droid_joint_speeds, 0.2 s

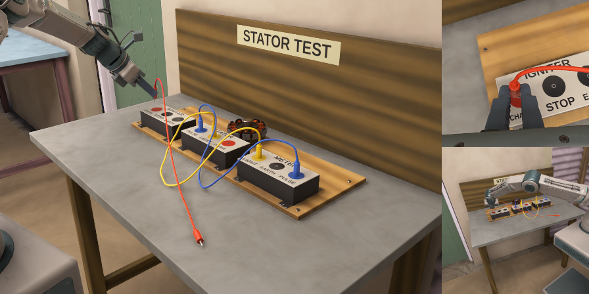R joints -47 67 -28 55 -14 39 76, 759 339 116, 62 -22 -75, -41 -91 -7, 11. Torso joints 565. Base. Camera -66 -541 491, 72 55 -43, 60 -80 -2

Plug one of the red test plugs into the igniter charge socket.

[-0.12, 0.27, -0.22, -0.21, -0.17, 0.17, 0.11, 1.00, 0.000, 0.000, 0.000, 0.00]
